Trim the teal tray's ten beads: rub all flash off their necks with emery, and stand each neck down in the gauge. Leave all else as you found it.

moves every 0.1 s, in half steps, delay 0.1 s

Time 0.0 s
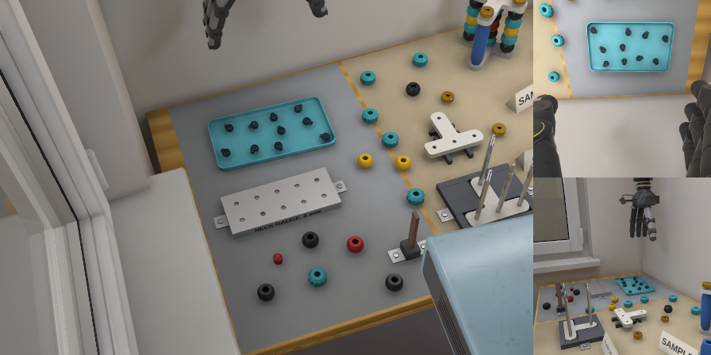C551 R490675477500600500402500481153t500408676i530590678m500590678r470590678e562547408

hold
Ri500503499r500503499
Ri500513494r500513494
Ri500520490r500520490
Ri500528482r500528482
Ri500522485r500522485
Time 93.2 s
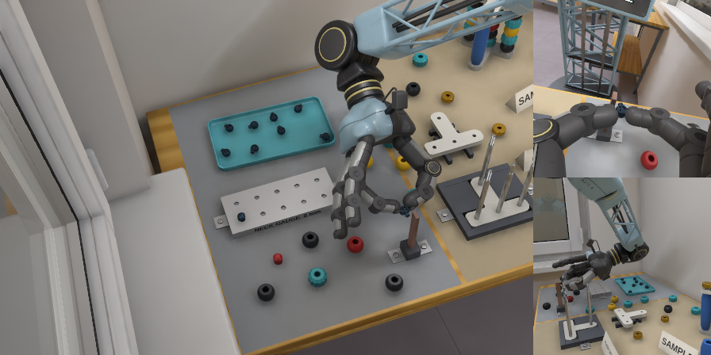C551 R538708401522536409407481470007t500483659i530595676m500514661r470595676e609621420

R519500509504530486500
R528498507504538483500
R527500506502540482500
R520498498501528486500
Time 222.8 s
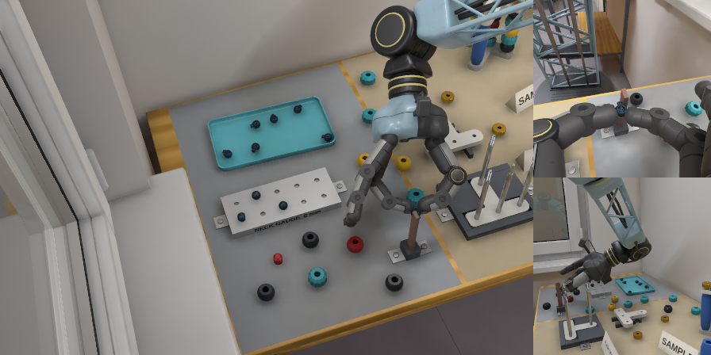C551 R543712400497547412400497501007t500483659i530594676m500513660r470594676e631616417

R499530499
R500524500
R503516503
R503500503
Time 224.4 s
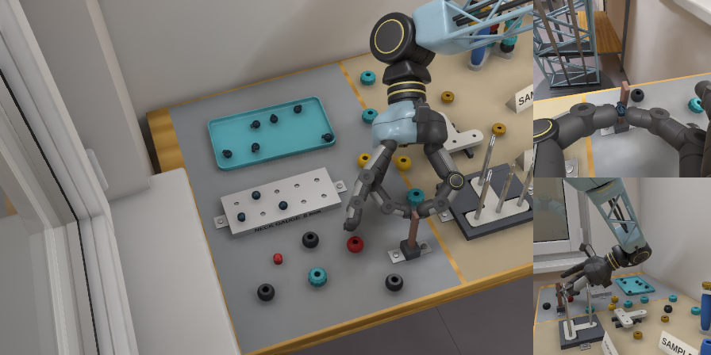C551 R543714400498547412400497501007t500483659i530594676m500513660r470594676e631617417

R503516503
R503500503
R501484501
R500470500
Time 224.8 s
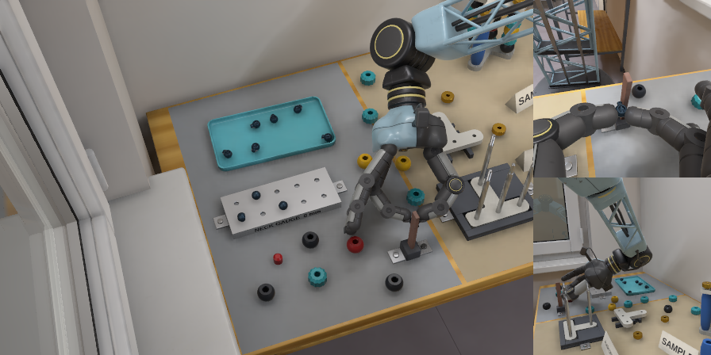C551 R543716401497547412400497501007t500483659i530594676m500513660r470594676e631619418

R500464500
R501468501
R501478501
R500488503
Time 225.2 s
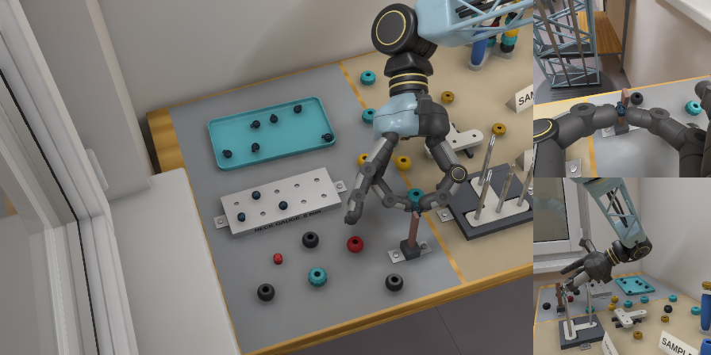C551 R543710401497548412400497501007t500483659i530594676m500513660r470594676e631614416

R500494503
R500498503
hold
hold
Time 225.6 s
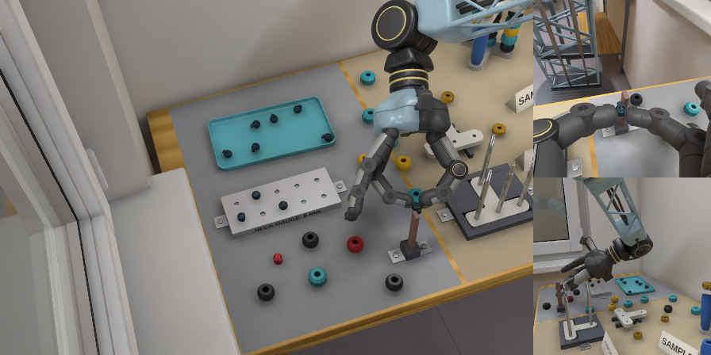C551 R543708401497547412400497501007t500483659i530594676m500513660r470594676e631614416

hold
R499498496507500496500
R498498491513500494500
R496502490512500495500
R497510494
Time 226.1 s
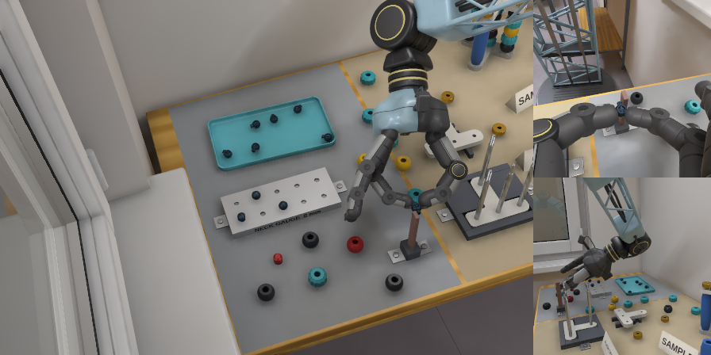C551 R543708400499552415400500501007t500483659i530594676m500513660r470594676e630609414

R497518497
R497524497t500511492m500486492
R499528499
R499530499
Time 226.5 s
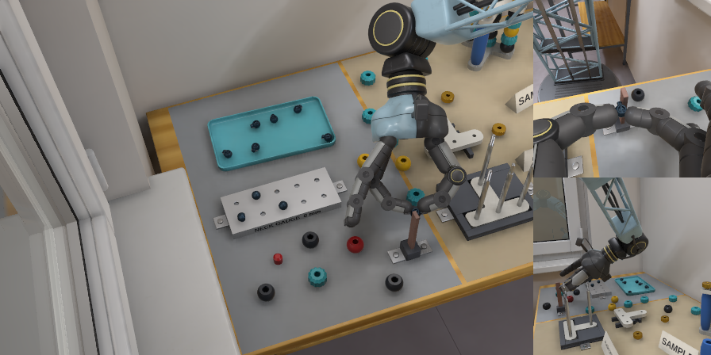C551 R543712400499553415400500501007t500483659i530594676m500513660r470594676e629612416

R500524500
R503514503e504514504
R503498503
R501484501
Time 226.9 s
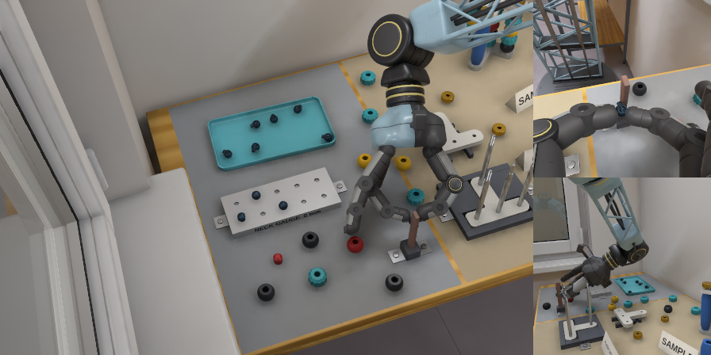C551 R543716400499553415400500501007t500483658i530594676m500514661r470594676e630614416

R500472500
R500468500
R500470500
R500478497
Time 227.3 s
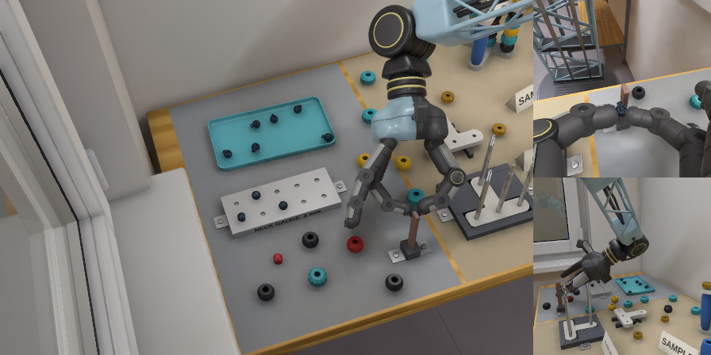C551 R543711401499553415400500501007t500483658i530594676m500514661r470594676e630611415

R499492496
R497506497
R497518497
R499524499
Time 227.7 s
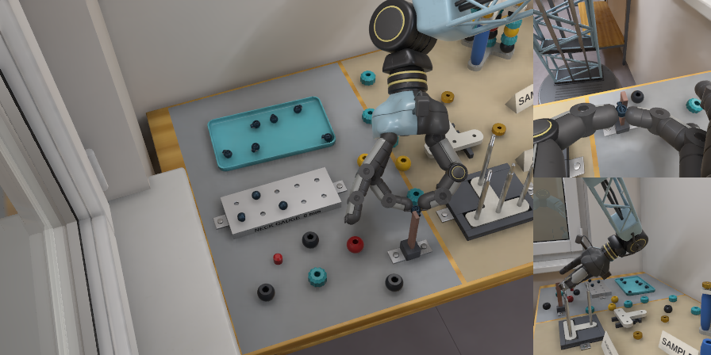C551 R543709400499553415400500501008t500483658i530594676m500514661r470594676e630609414

R499528499
R499528499
R500522500
R503514503
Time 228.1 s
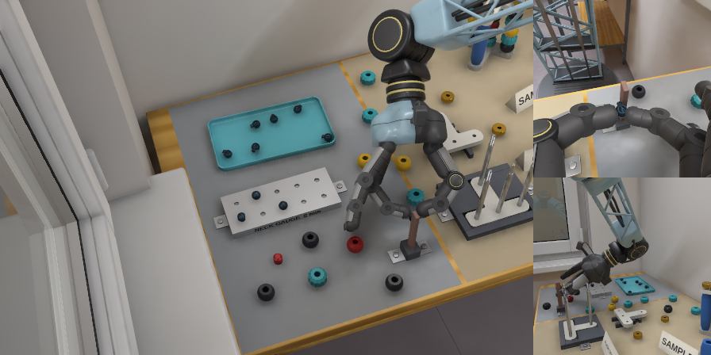C551 R543715400499553415400500501008t500483658i530594676m500514661r470594676e629613416

R503500503
R501486501
R500472500
R500466500e509482492
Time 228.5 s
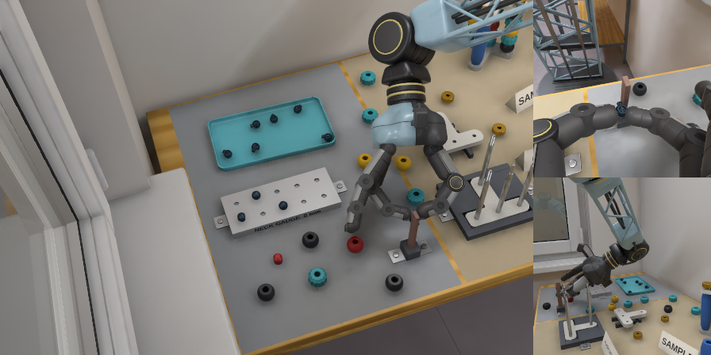C551 R543714400499553415400500501008t500483658i530594676m500514661r470594676e629612416

R501470501
R501480501
R500488503
R500494503
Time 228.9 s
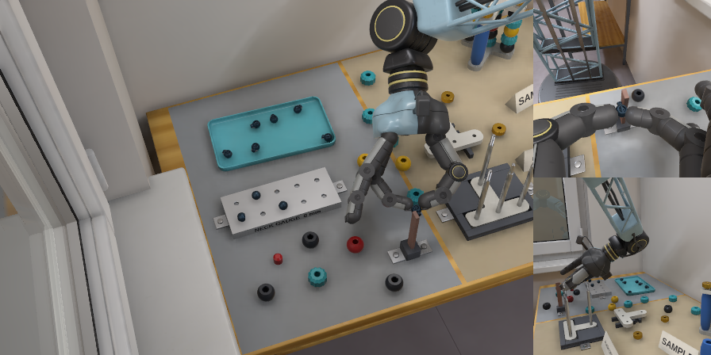C551 R543709401499553415400500501008t500483658i530594676m500514661r470594676e631609414

R500498503
hold
hold
hold
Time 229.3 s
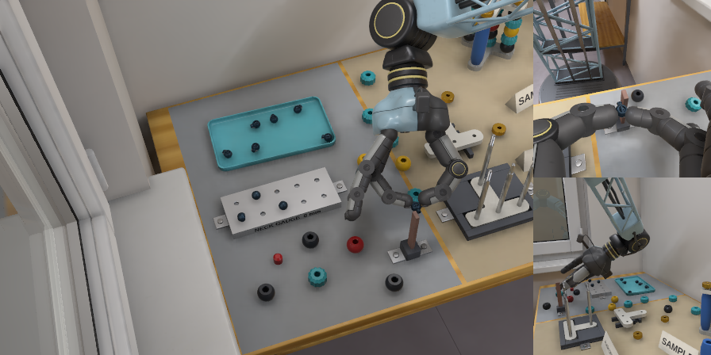C551 R543708401499553415400500501008t500483658i530594676m500514661r470594676e630609414

R501500501504492513500t500510494m500485491
R503502500507484526500
R503502500510480532500
R501502499510480534500
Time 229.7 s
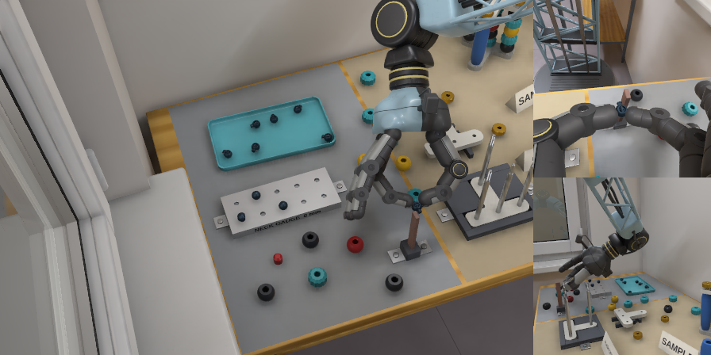C551 R544709401499557418402485491007t500483658i530594676m500514661r470594676e634610414

R501502499508480536500
R503502500505480536500
R503502500502480536500
R503504500500482535500e539544505
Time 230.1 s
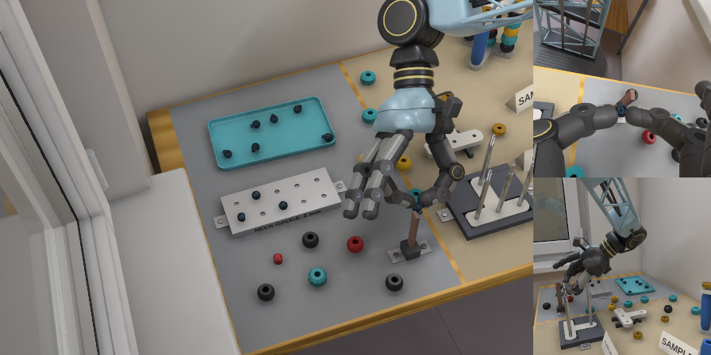C551 R544709401495560420411460476007t500483658i530594676m500514661r470594676e641615414

R503504500500484533500
R503504500499488525500
R501500499498494515500
hold
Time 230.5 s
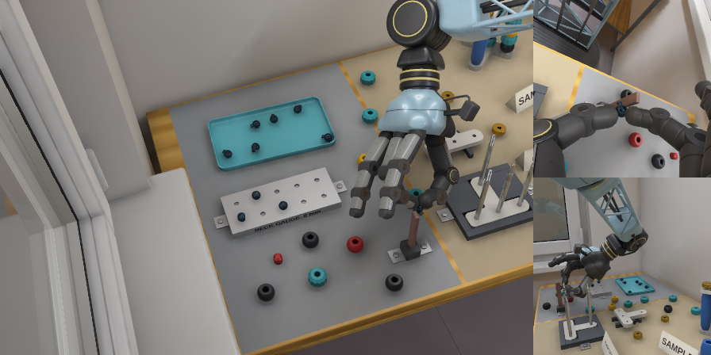C551 R544710401492558419423445469007t500483658i530594676m500514661r470594676e646621415

R500500500
hold
hold
hold
R498494507
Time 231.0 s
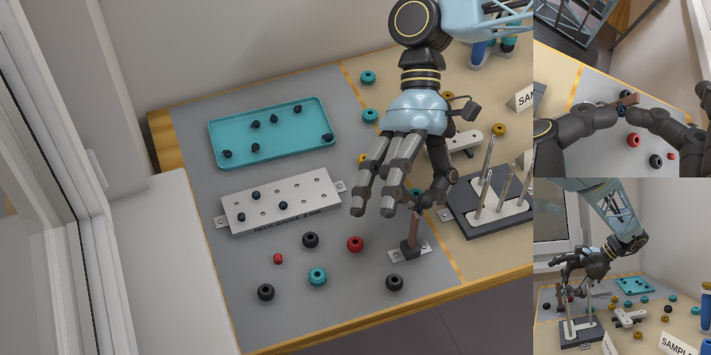C551 R544710402491557419423444469007t500483658i530594676m500514661r470594676e647623415

R495488515t500509495m500486491
R489480521504510499500t500508495m500486492
R483476523509526498500m500487492
R478480523513548494500
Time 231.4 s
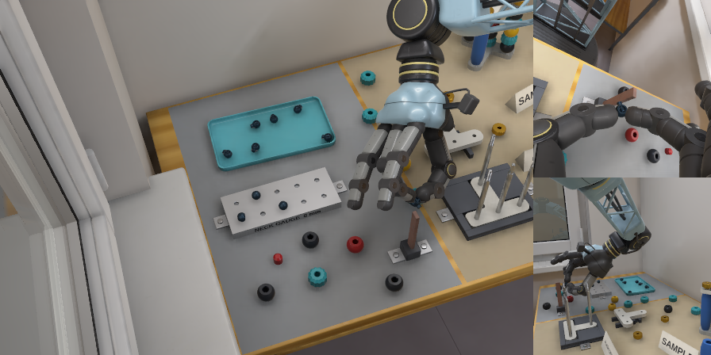C551 R543708404489558419422445470007t500483658i530594676m500514661r470594676e647621415

R471490518518568490500
R468492515519576488500t500508496e555416442
R468492513518576487500e540410440
R468494515516574485500m500488493
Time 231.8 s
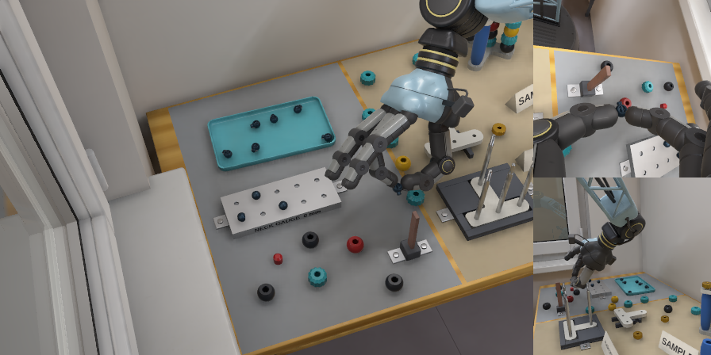C551 R536705409463568437412453501007t500483658i530594676m500514661r470594676e656607406

R470494514514568485500
R474496510512560486500e480414451
R474496510509554486500
R475496509508552485500
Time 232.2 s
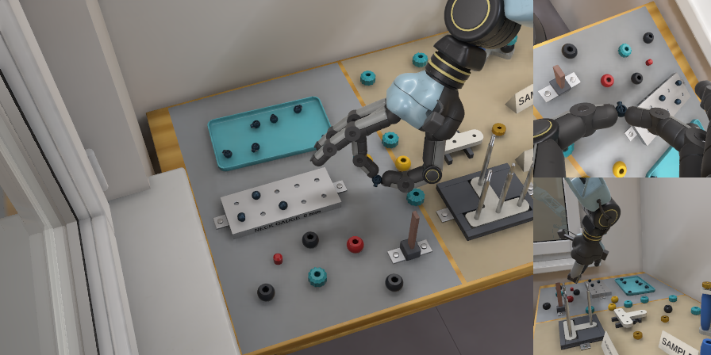C551 R529704412447578467417461539007t500483659i530594676m500513660r470594676e654587395

R473496509508550485500
R474496507505548485500
R475496509502546485500e403424450
R475496509502546485500e401434450
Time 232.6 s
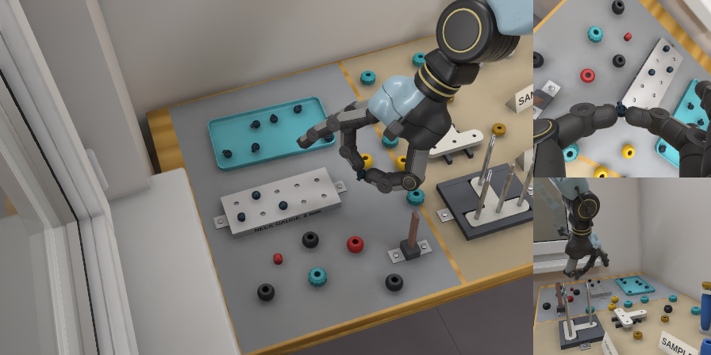C551 R523704415449586492435468569007t500483659i530594676m500513660r470594676e633564382

R477498507504542486500e405444451
R478498506502536487500e413456457
R481498506501534489500e420466462
R483498505499532490500
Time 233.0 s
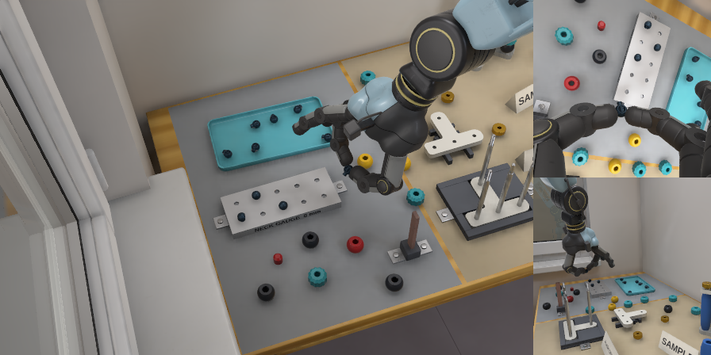C551 R519703417458590506456473585007t500483659i530594676m500513660r470594676e615555374

R483498505499532490500e421474461
R481500506499532490500e423478462
R481500503498532489500e425484465
R483502502498532489500e431488468
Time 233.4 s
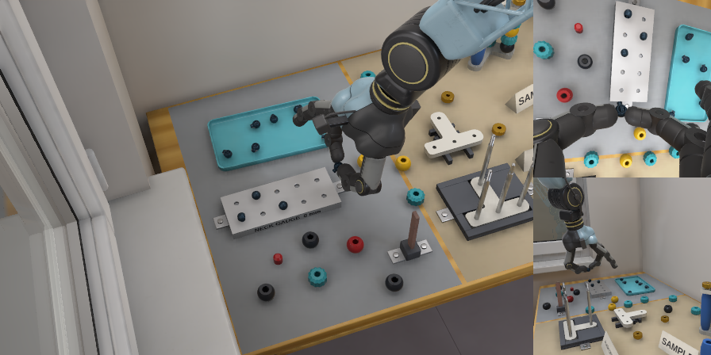C551 R515703419465593513473477593007t500483659i530594676m500513660r470594676e603552368

R483502502498532491500e436492471
R483504502498532491500e439496474
R483504502498532491500
R480504502498532491500
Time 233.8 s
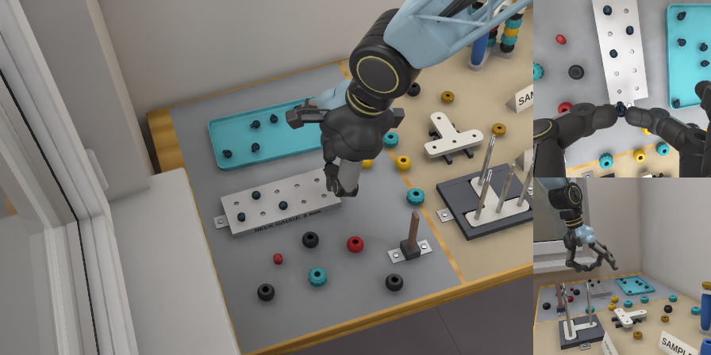C551 R512704419475595518495480598007t500483659i530594676m500513660r470594676e590550363

R479504500498536491500
R479508500498540491500
R477510499496542493500
R477512499495544491500
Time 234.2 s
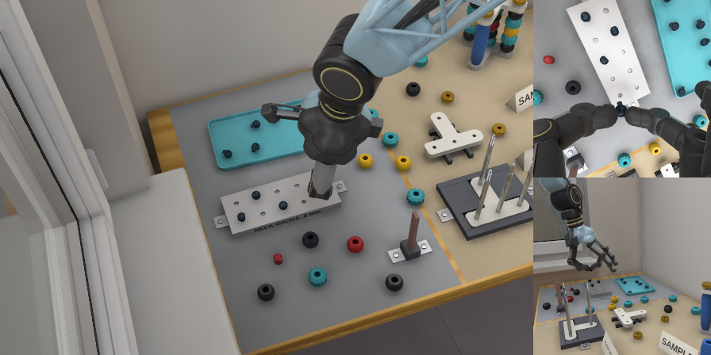C551 R507706419487597521524483596007t500483659i530594676m500513660r470594676e573551357

R476512497495548491500
R466518495493560490500
R462524494491572490500e421538502
R456530494489582491500e422548512
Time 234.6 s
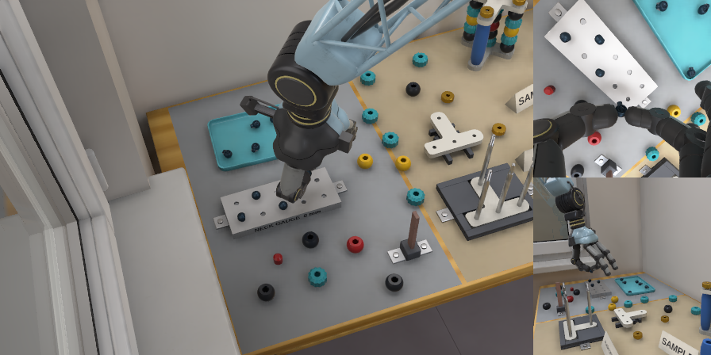C551 R501709419501598517559485579007t500483659i530594676m500513660r470594676e558557356

R455532492488590492500e426554516
R454532491486594494500
R454534491483596496500
R458532492483592499500
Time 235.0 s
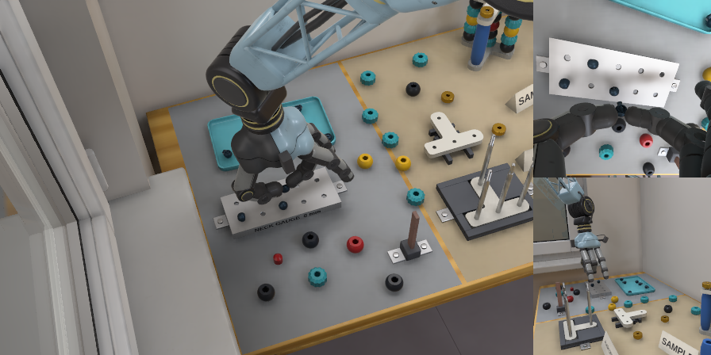C551 R493715417513599504593486534007t500483659i530594676m500513660r470594676e546566358

R462530494486584502500
R472528496490564504500
R485528498493540504500
R494520500496518504500
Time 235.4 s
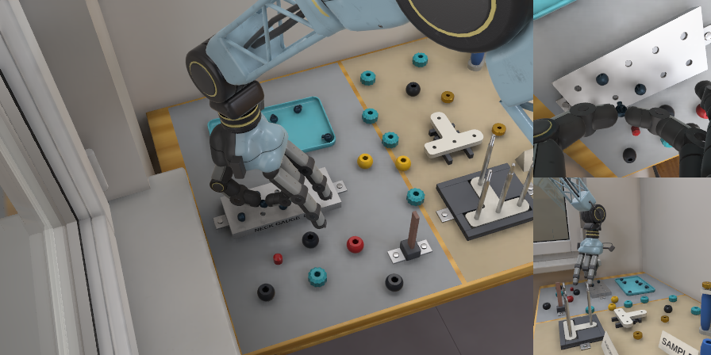C551 R484722415509599486595487473007t500483659i530594676m500513660r470594676e538577364

hold
R501502499
hold
R500500500
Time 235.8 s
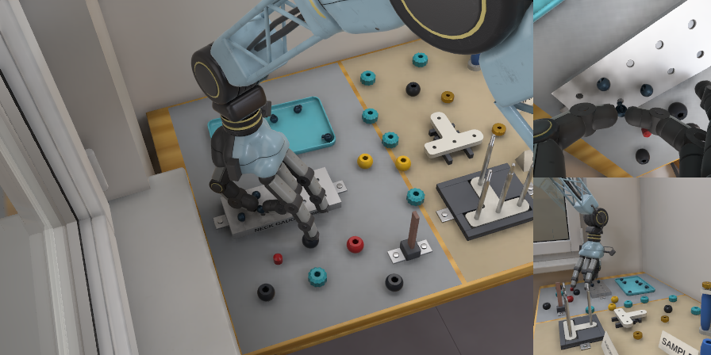C551 R484724414507598484594488469007t500483659i530594676m500513660r470594676e538578365

hold
hold
hold
R500504497504500499500
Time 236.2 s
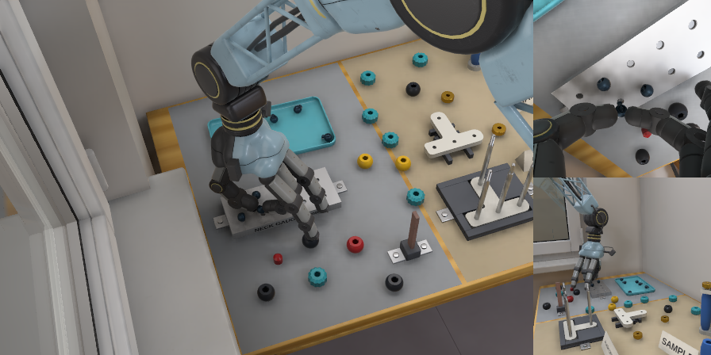C551 R484724415507598484594488469007t500483659i530594676m500513660r470594676e538577365

R502508496
R500508497499500501500
R503506503491502502500
R503504503486502505500
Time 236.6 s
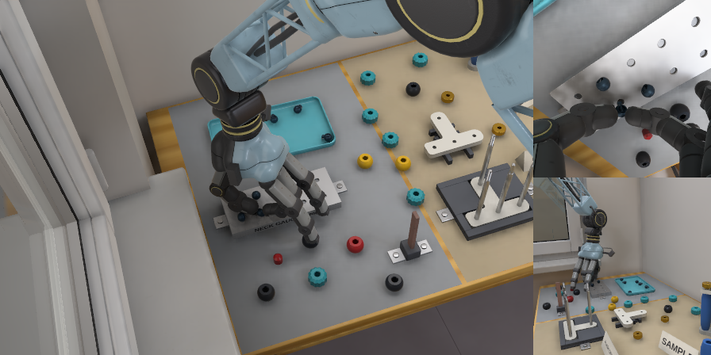C551 R484726414507598484594489469007t500483659i530594676m500513660r470594676e538578365

R500504503481502506500
R501502504480502507500e526520547
R501502504480502507500
R503500506481502506500
